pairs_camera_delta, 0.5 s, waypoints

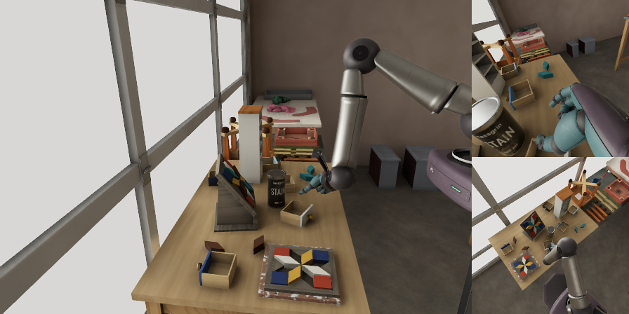R 260 113 1201, -55 48 68, 62 -31 72, 36, tips 15 12 124, 15 82 125, 6 43 74, -10 41 65, -21 39 59. Base. Camera 628, -4 -94 -35

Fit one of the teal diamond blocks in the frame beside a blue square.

position x=+77 y=-64 z=+203 rotation rx=-1.1 ry=+18.2 rz=+5.8 grip=+1 thumb thumb_x=+0 thumb_y=+0 thumb_z=+0 index index_x=+0 index_y=+0 index_z=+0 ring ring_x=+0 ring_y=+0 ring_z=+0 little little_x=+0 little_y=+0 little_z=+0 | base forward=+0 left=+0 turn_left=+0.0
